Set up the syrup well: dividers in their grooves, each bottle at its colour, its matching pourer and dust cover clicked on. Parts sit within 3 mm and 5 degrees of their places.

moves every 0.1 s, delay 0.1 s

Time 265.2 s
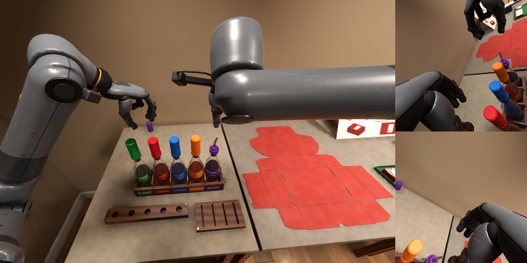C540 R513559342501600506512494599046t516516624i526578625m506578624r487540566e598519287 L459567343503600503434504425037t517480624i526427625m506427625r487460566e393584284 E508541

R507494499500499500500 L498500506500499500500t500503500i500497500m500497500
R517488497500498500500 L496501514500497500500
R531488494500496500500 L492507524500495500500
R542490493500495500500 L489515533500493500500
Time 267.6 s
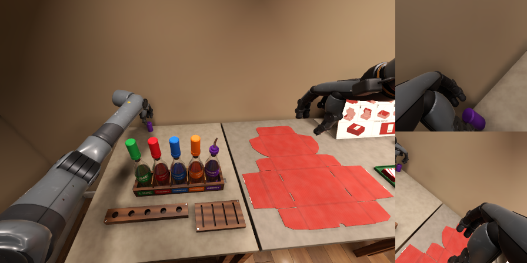C540 R573557332499600506488494599046t516516624i526578625m506578624r487540566e624523228 L430626424501600505488505401043t517483624i526424625m506424625r487460566e422582308 E508541

L500500500501500500500
hold
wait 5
L499500500
hold
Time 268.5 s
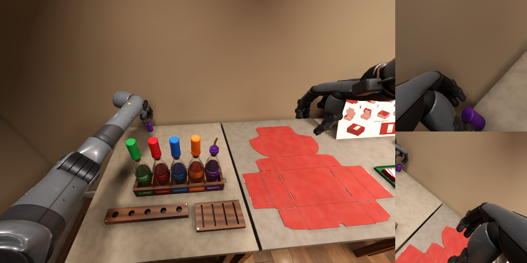C540 R573557332499600506488494599046t516516624i526578625m506578624r487540566e624523228 L430626424501600506488506401043t517483624i526424625m506424625r487460566e422582308 E508541

hold
hold
L500505503
L499512505
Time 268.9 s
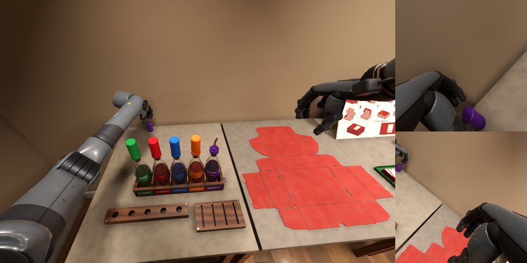C540 R573557332499600506488494599046t516516624i526578625m506578624r487540566e624523229 L430627424501600506488506401043t517483624i526424625m506424625r487460566e423582308 E508541

L500518505
L500520504
L500517502
L500513500
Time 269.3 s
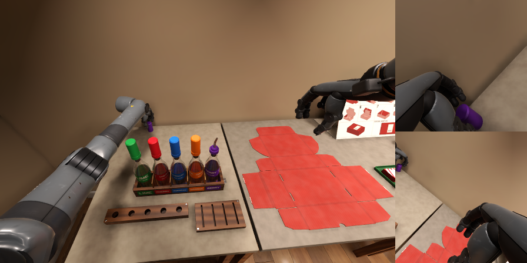C541 R573557332499600506488494599046t516516624i526578625m506578624r487540566e624523228 L430635426501600506488506401043t517483624i526424625m506424625r487460566e428581310 E508541

L499507499
hold
L500500500
Lt500496500i500504500m500503500
Lt500494500i499506500m500505500
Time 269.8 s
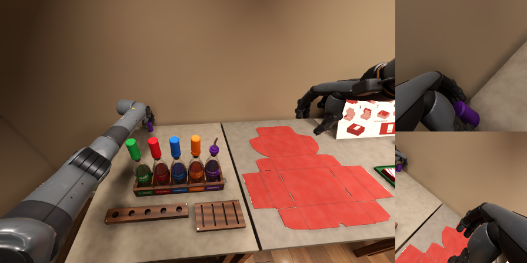C540 R573557332499600506488494599046t516516624i526578625m506578624r487540566e624523228 L430637426501600506488506401043t517483624i526424625m506424625r487460566e428581311 E508541

Li499506500m500505500
Lt500495500i499506500m500505500
Lt500496500i499506500m500505500
Lt500496500i499506500m500505500
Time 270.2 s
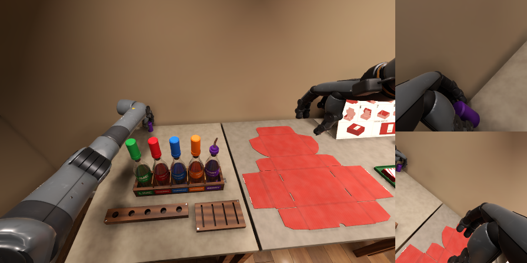C540 R573557332499600506488494599046t516516624i526578625m506578624r487540566e624523228 L430637426501600506488506401029t517476624i525432625m506430625r487460566e428581311 E508541

Lt500501500i500502500m500505500
Li500501499m500505500
Lt501495499i500505499m500501499
Lt501486497i499508498m500503498r500500498
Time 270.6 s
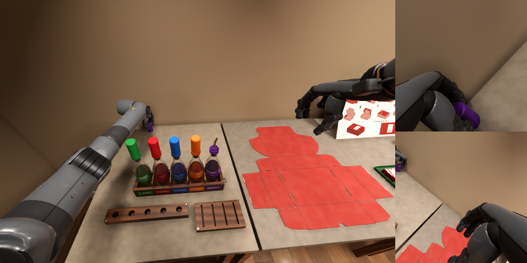C540 R573557332499600506488494599046t516516624i526578625m506578624r487540566e624523229 L430637426501600506488506401027t517478624i525434625m506435625r487460566e428581311 E508541

Lt501482496i499509498m500504498r500500497
Lt501484496m500505498r500500497
Lr500500497
Lm500506498r500500497
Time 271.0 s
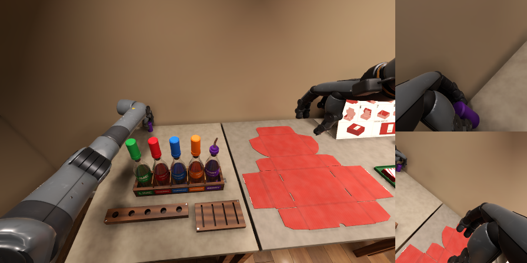C540 R573557332499600506488494599046t516516624i526578625m506578624r487540566e624523228 L430637426501600506488506401023t516474623i525435625m506435624r487460564e428581311 E508541

Li499510497r500500497
L500498500
L501490499500501500500r500499497
L503480497500502500500
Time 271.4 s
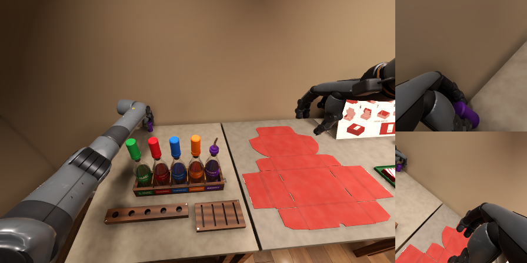C540 R573557332499600506488494599046t516516624i526578625m506578624r487540566e624523228 L430637426501600506488506401023t516474623i525435625m506435624r487460560e428581311 E508541

L510470489500503500500
L519463481500505500500r500499499
L525462474500507500500t502485496r500499499
L529464470499507499500t502483496i499511497m500507498r500499499
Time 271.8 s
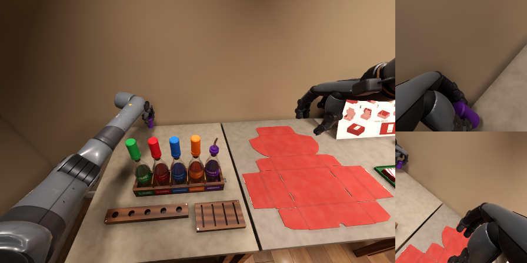C540 R573557332499600506488494599046t516516624i526578625m506578624r487540566e624523228 L436623420501600507482507402023t516474623i525435625m506435624r487458558e418585304 E508541

L532468468499507499500t502481495i499512497m500508497r500499499
L533470468499507500500t502480495
L533471467499507500500i499512496e489503492
L533471466499507500500e491501494
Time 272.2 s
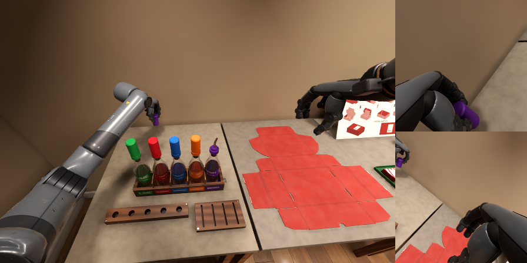C540 R573557332499600506488494599046t516516624i526578625m506578624r487540566e624523229 L450608406502600506472506404022t516474624i525435625m506435624r486457556e413588299 E508541

L534473466499507499500e496501496
L535473466499507499500
L535474466499507500500
L535474466499507500500
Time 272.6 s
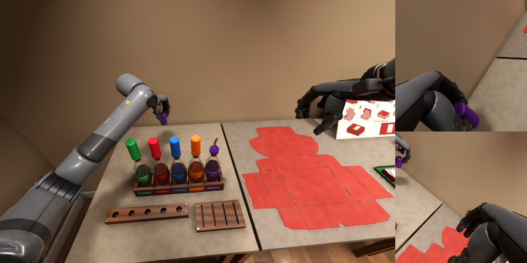C540 R573557332499600506488494599046t516516624i526578625m506578624r487540566e624523229 L465596391503600506462506408022t516474624i525436625m506435624r486457556e411589298 E508541

L535474466499507499500
L536474465499507499500
L536474465499507500500
L535475465499507500500
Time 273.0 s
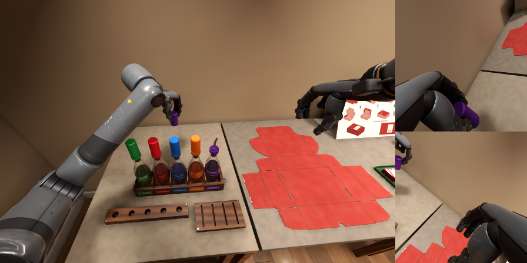C540 R573557332499600506488494599046t516516624i526578625m506578624r487540566e624523229 L480585376504600505453506412022t516474624i525436625m506435624r486457556e414588300 E508541

L535476466499507500500
L535475466499507500500
L536476465500507499500
L536477465500507499500
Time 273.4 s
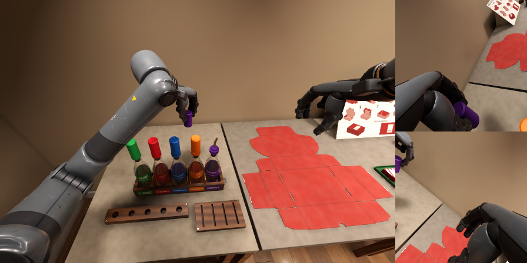C540 R573557332499600506488494599046t516516624i526578625m506578624r487540566e624523228 L496574360504600504444506417022t516474624i525436625m506435624r486457556e421586305 E508541

L535478465499507500500e515483516
L533480466499506500500e510477516
L527487473500505500500e505479512
L520494480500504499500e501483507
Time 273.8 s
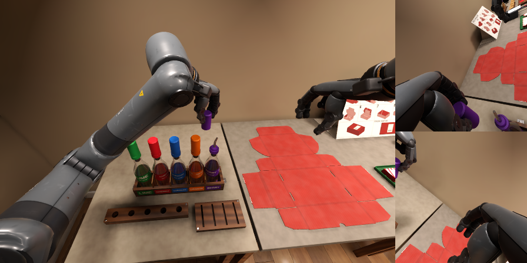C540 R573556332499600506488494599046t516516624i526578625m506578624r487540566e624523229 L511565345504600504436506423022t516474624i525436625m506435624r486457556e426577312 E508541

L510504490499502499500e497494501
L503511497
R499500500 L499509500
R500500500 L499503500
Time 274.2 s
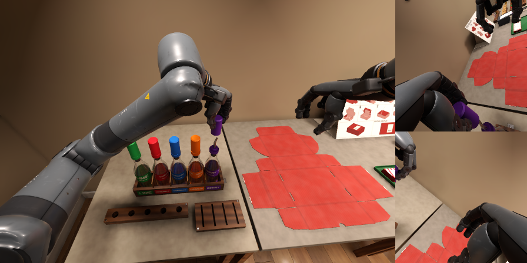C540 R573557332499600506488494599046t516516624i526578625m506578624r487540566e624523229 L515567341505600503434506425022t516474624i525436625m506435624r486457556e425576312 E508541

L500500500
hold
Lt503480494
hold
L500501500
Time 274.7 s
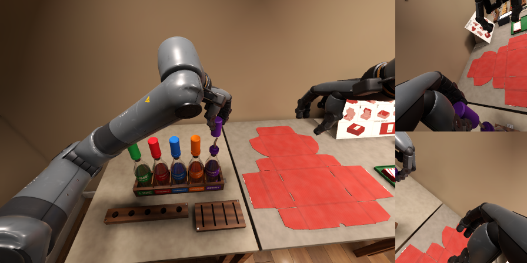C540 R573557332499600506488494599046t516516624i526578625m506578624r487540566e624523228 L515567342505600503434506425022t516474624i525436625m506435624r486457556e425576312 E508541

L500508500499500500500
L499515500497500499500
L499519501
L499521501
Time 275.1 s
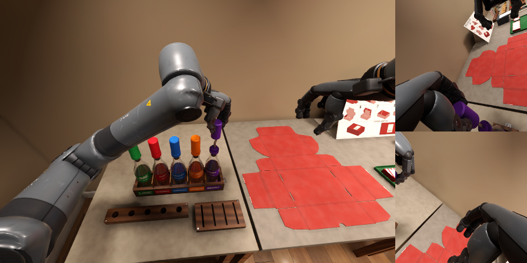C540 R573557332499600506488494599046t516516624i526578625m506578624r487540566e624523228 L515572342506600500434504425022t517474623i525436625m506435624r486457556e424580310 E508541

L499521500
L500521499
L500519499
L500515500
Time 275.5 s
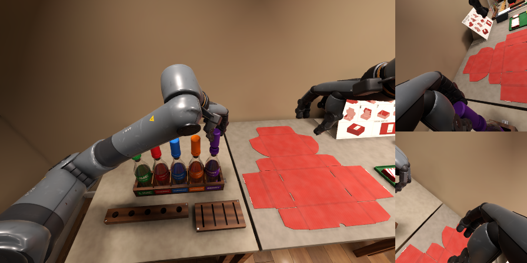C540 R573557332499600506488494599046t516516624i526578625m506578624r487540566e624523228 L515581342506600500434504425022t517474623i525436625m506435624r486457556e421584306 E508541

L500508500
L500502500
hold
hold
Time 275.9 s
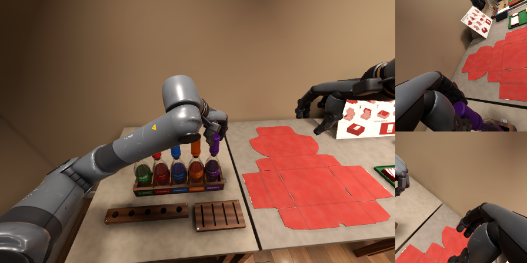C540 R573556332499600506488494599046t516516624i526578625m506578624r487540566e624523229 L515584342506600501434504425022t517474623i525435625m506435624r486457556e420585305 E508541

Lt501490498i500506498m500503499
L500500501t499500500i500501500m500501500
Lt500501500i500499500m500499500
L500499500t500501500i500498500m500498500
